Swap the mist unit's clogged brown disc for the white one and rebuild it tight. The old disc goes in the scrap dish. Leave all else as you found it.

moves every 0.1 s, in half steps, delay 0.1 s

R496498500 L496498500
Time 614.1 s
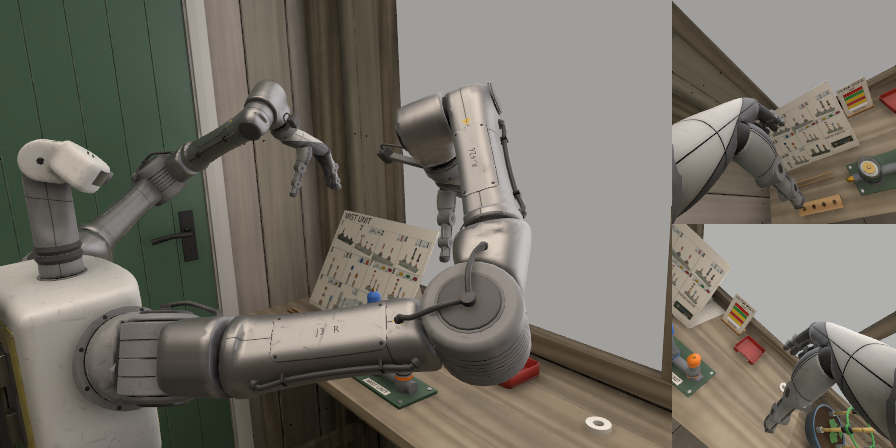C512 R551558475500600500574500567103t509490633i525612635m507613635r489613631e534554385 L486544574500600500426500433104t509510633i525388635m506387635r489387631e391534582

R496496500 L496496500
R498488499e502492505 L497488501e504492500
R498478499e501482503 L498478499e504482500
R496468498e501472503 L496468498e502472501
R496460500e502464505 L496462498e502466501
R497452501e501456507 L496452500e504458500
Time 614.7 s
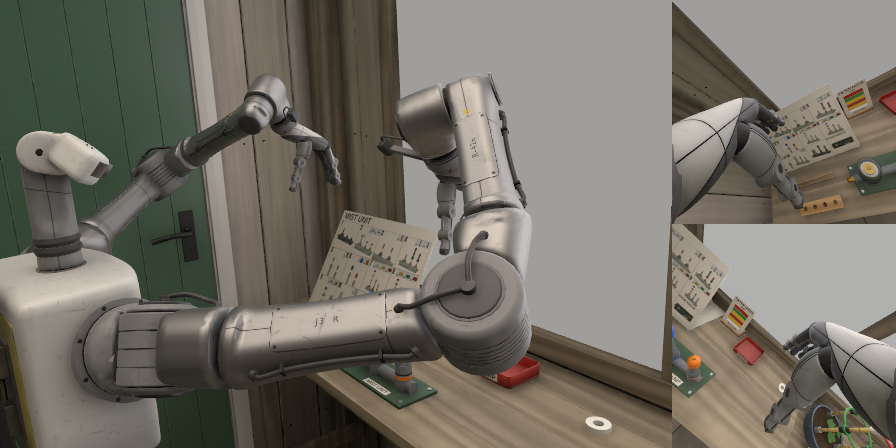C512 R551554475500600500574500567103t509490633i525612635m507613635r489613631e534550385 L486540574500600500426500433104t509510633i525388635m506387635r489387631e391530582

R497444501e501452507 L496446500e505454498
R496444498e501454507 L497444501e506454496
R496452500e502460505 L498452499e505460498
R497458501e502462505 L496460498e504462500
R497458501e502462505 L496460500e502462501
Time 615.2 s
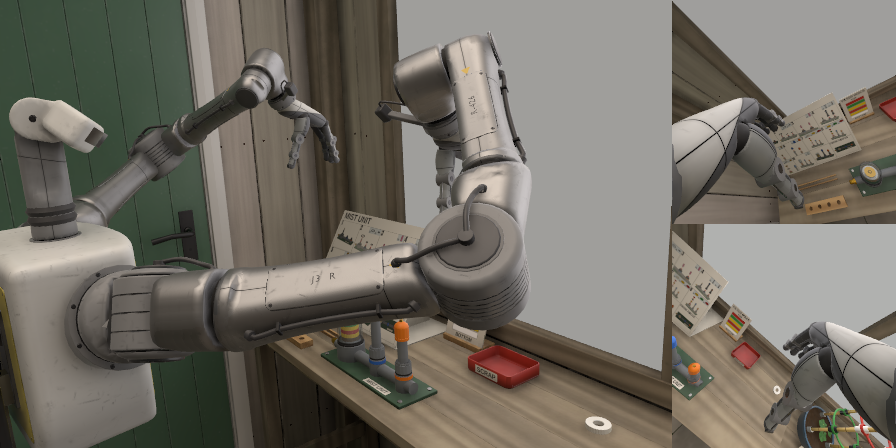C512 R551541475500600500574500567103t509490633i525612635m507613635r489613631e534538386 L486527574500600500426500433104t509510633i525388635m506387635r489387631e391517582

R496458500e501462503 L496458500e502462501
R496456500e500460504 L496456500e504460500
R496456498e502462505 L496458498e504462500
R496456498e502462505 L498458499e504462500
R497458501e501460503 L497458501e504462500
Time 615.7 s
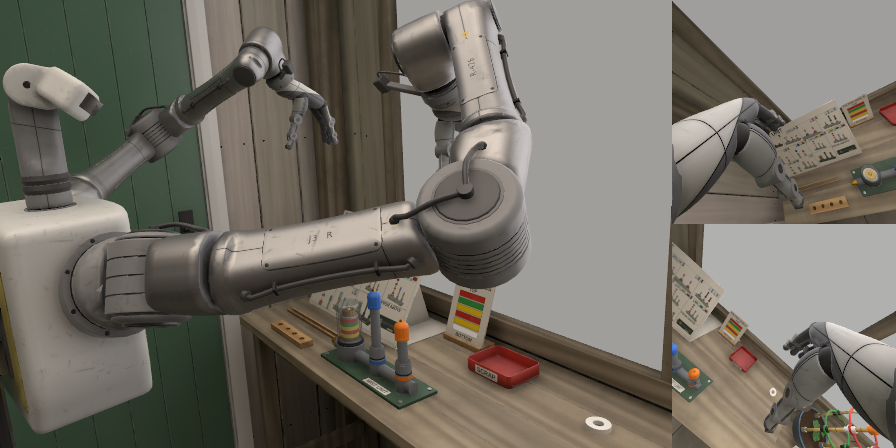C512 R551530475500600500574500567103t509490633i525612635m507613635r489613631e534527386 L486516574500600500426500433104t509510633i525388635m506387635r489387631e391506582

R497460501e501460503 L496458500e502462501
R496456500e502462505 L496458500e502462501
R496454498e502460505 L496456500e504460500
R496454498e502460505 L496456500e504460500
R496456500e502460505 L496456498e504460500
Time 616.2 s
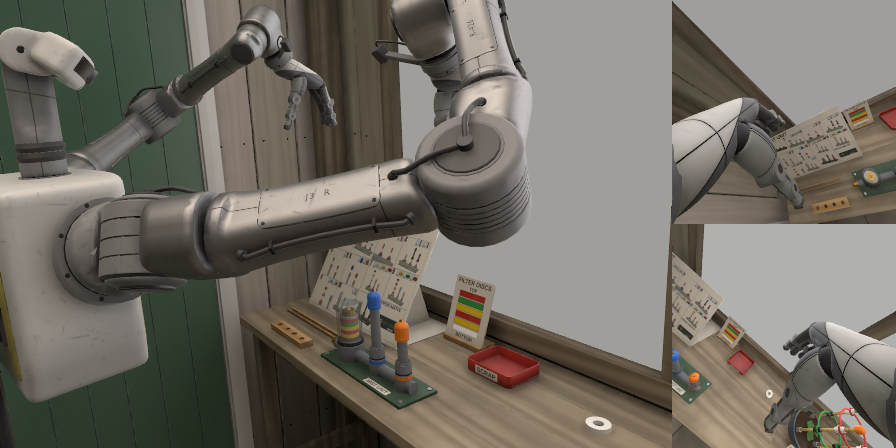C512 R551519475500600500574500567103t509490633i525612635m507613635r489613631e534516386 L486505574500600500426500433104t509510633i525388635m506387635r489387631e391495582

R496454500e502458505 L498454499e504460500
R497454501e502458505 L497454501e504458500
R497454501e502458505 L496454500e503458499
R496458500e500460504 L496458500e502462501
R496456498e500460504 L496458500e504462500
